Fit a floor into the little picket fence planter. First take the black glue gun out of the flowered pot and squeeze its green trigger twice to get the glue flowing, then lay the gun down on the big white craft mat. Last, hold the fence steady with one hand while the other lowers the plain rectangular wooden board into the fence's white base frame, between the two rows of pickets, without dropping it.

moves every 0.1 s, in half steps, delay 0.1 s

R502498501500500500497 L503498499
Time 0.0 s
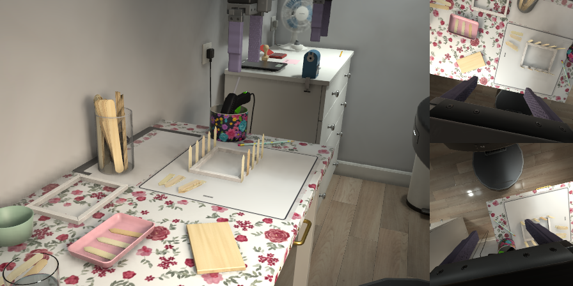C520 R577544574500600500462500407110e661467585 L520548489500600500538500593110e604474474

R498504504498504504500
R494514508498508508494
R485524515495514513500
R477532522492520519496
R474538525492522523500
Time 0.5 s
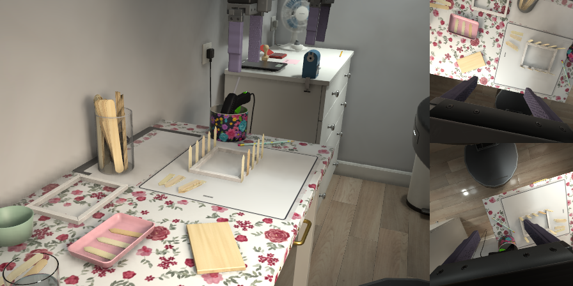C520 R574548577493600497455494411100e662467586 L521548488500600500538500593110e604474474

R473540526491524525497
R473540526491526527500
R472540528491526527497 L502498501
R472540528491526525500
R472538528491524525497
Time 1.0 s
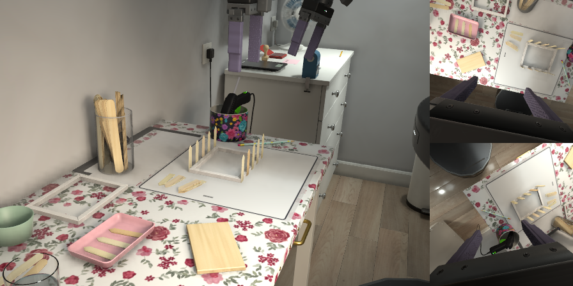C520 R566560584469595494439475425094e667467590 L520548489500600500538500593110e604474474

R472538528491524527500
R473538526491526527497
R474538527491526525500
R475534525494526524496
R475530525494528524500
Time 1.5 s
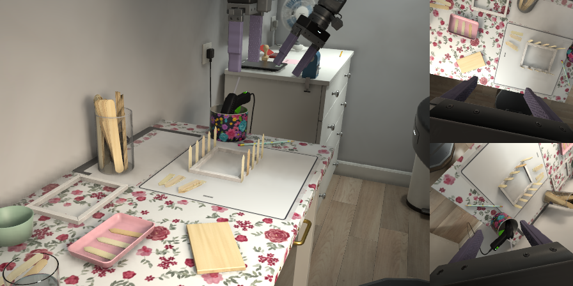C520 R557571592447585496431455444084e666468591 L520548489500600500538500593110e604474474

R479528523494528524497
R482526522494526524500
R481524519494526524497
R483522520495528522500
R485518519497530523497
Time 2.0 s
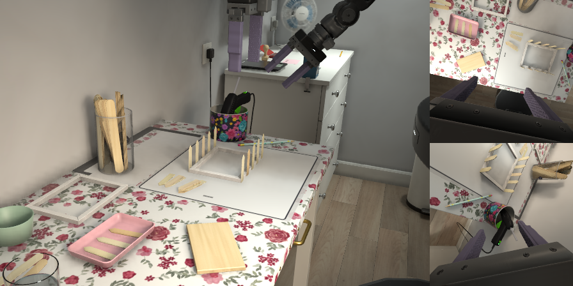C520 R551578598431572507431437466078e658468585 L520548489500600500538500593110e604474474

R487516520497530523500
R487516520497528523497
R488516519496528520500
R491514518496530520496
R492514516498530521500
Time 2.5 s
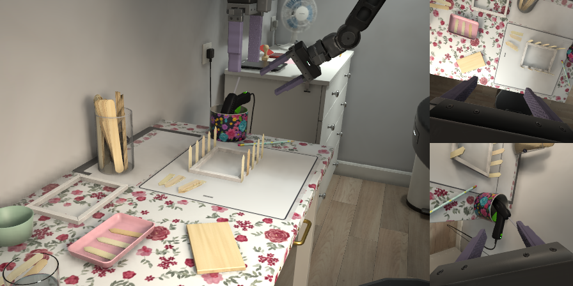C520 R547583603422557525439422487068e644472572 L520548489500600500538500593110e604474474

R492514516498530521500
R491514518497528523500
R491516518497528523500
R491518518498526521500
R492520516500524522500e450554462
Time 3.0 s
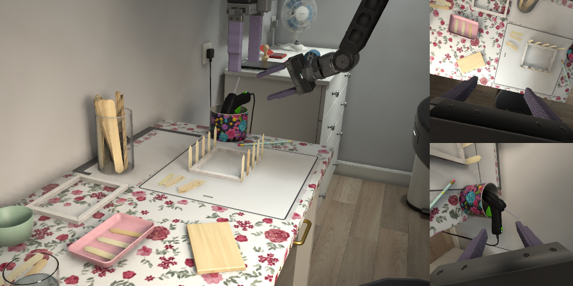C520 R544588608421542546455411504068e631482561 L520548488500600500538500593110e604474474

R493524514501518523500e450562467
R491528513507510522500
R493526510508504515500
R495518504505500512500
R499510502503500506500
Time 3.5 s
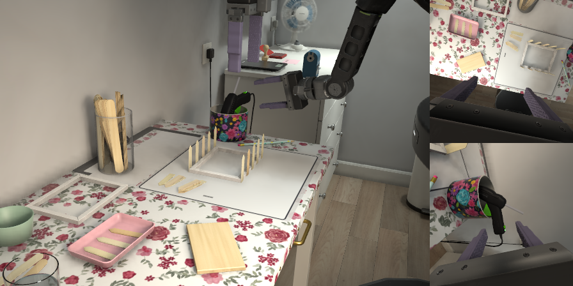C520 R541595611421525556473404506068e618497554 L520548488500600500538500593110e604474474

R501504503503500504500
R502500501
hold
hold
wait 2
R504496502
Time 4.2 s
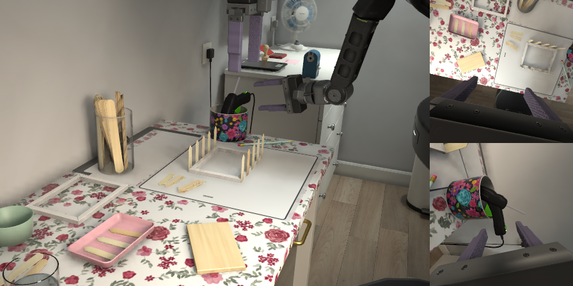C520 R541596611420523556475403504068e616501553 L520548488500600500538500593110e604474474

hold
hold
R501500503500500500497
R495504506503500506497
R487510511508500511500
R480516517510500516500
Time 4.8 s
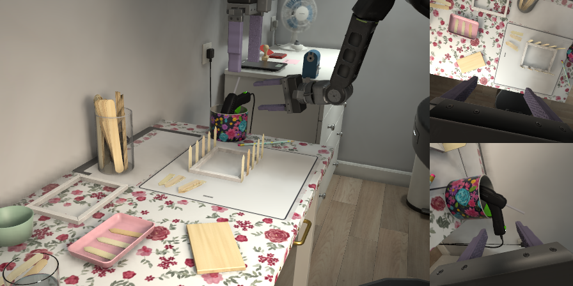C520 R540596612420521556477403503068e615502554 L520548488500600500538500593110e604474474

R476518519510498519500e469578486
R475518521511498517500e475582474
R474512520510500515500e483574477
R471508521504500509500e488548496
R470502523e492524511
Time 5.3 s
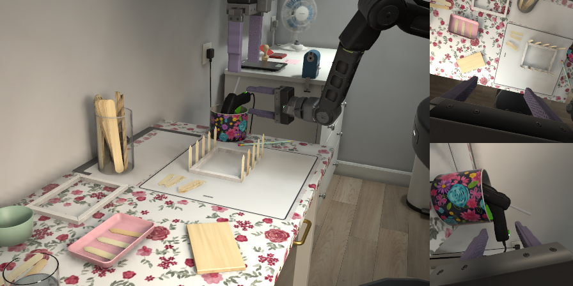C520 R533601617418503557492401493065e608521550 L520548488500600500538500593110e604474474

R475500521502500501500e494514511
R482498513
R492500507
hold
hold
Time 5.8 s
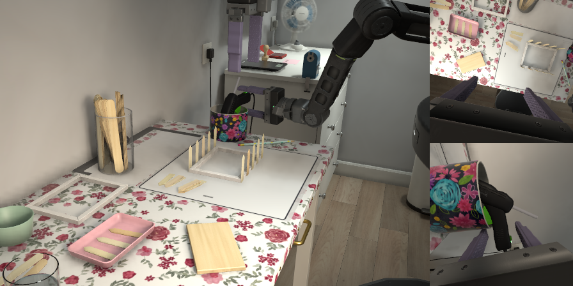C520 R526601622418501557494401492065e607526552 L520548488500600500538500593110e604473474

R502496501500500500460
R502498501500500500460
R502498501500500500460
hold
R503498499499500502460
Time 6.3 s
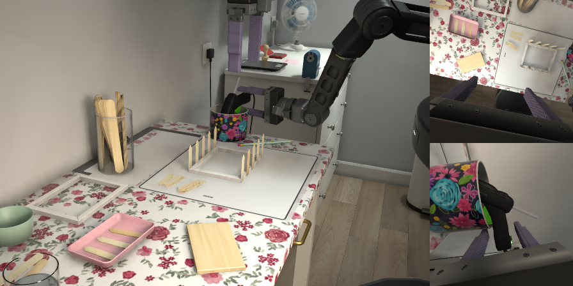C520 R526601622418501557493401492056e607526552 L520548488500600500538500593110e604473474

R503498499499500502460
R504500502500500500460
R502498501500500500466
hold
hold
hold
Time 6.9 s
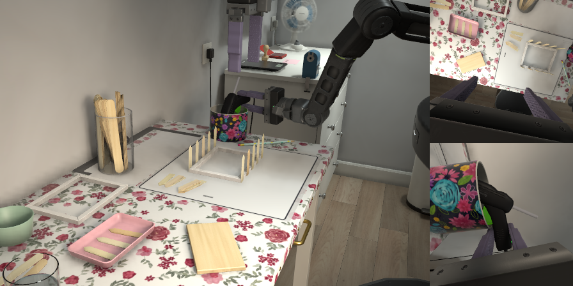C520 R526601622418501557494400493033e607526552 L520548488500600500538500593110e604473474

hold
R504478502 L507506508504506500496
R504456502501500498500 L512516515507516499500
R502432501499500497500 L518526521511522501500
R502414501496500498500e527422492 L525532526515528501500
R504402497495502497500e539410491 L527534530516532499500
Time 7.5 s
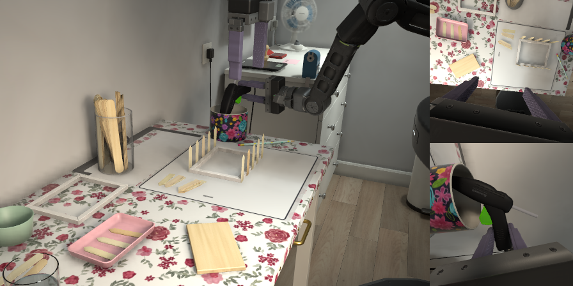C520 R527590622418503557492401493032e609517552 L523552492501600507549494587106e605473473

R505404491493502492500e549406492 L525538529516532499500
R511436474485504485500 L524538533518532500500
R518472453480506478500 L524536531518532500500
R522502441476506476500 L524536531518532500500
R524520438475504475500 L525536529518532500500
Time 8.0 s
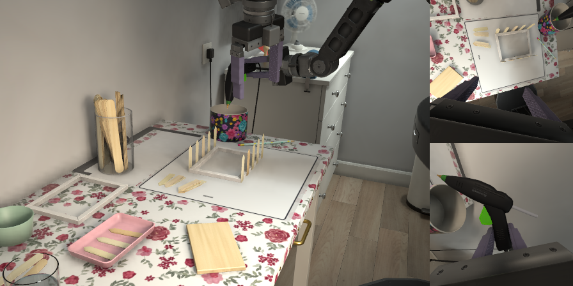C520 R529574614421522558478403506032e623492548 L529563501506597522574481565106e605473469

R525528436475504474500 L524532528517532502500
R527528435475506474500 L522528527516532504495
R527526435475506474500e534490452 L522526523518532505500
R525526439475506474500e530504439 L518524521520530506500
R521522443478506477500e521504459 L514518516518526505500
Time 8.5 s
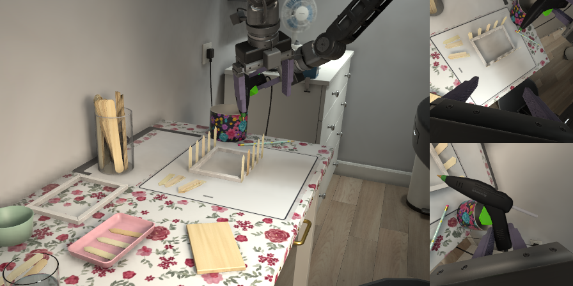C520 R536582596434554552455416529032e635484541 L535572508512593535590475535103e603475467

R517518446480504483500e510484515 L512514515516522504500
R522520450480504483500e501466571 L512512515515522506500
R525524448478506477500e495466599 L512512515516524508500
R527524440475506474500e489478598 L512510515520528508500
R530522434474504473500e487490581 L511508513522528509500
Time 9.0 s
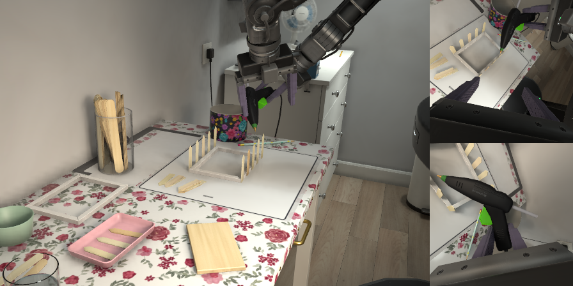C520 R542589581449575542441434547032e637479548 L538577512516587546597477509101e600477466

R531522433474504473500 L510508512521528511500
R531524433474506473500 L511508510521528511500
R528524433474506473500 L511508513522528509500
R528524433474506473500 L513510514522528509500
R531522433474506473500 L513514518521528511496
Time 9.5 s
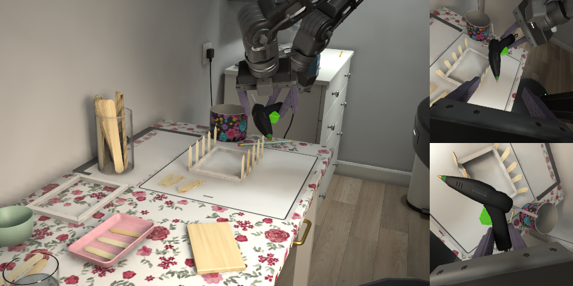C520 R549596562473593524430464562032e633480564 L540579515523578558597488478101e596480463

R532522435475506475500e466532543 L515518524521526511500
R529520441476506476500e465538549 L519526528519522508500
R523516451480504478500e468538540 L522536536512514504500
R519512460484504483500e473534529 L521538538505506503500
R515508472488504489500e482524522 L516530529
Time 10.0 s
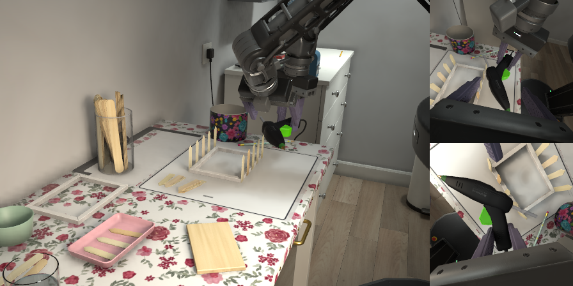C520 R556601545495600504428494569032e624488574 L544587523530570564591499458097e589487463

R512504481492502494500e487518516 L513520518
R506500492e494510508 L506508510
R503500499498500499500e496504503
hold
hold
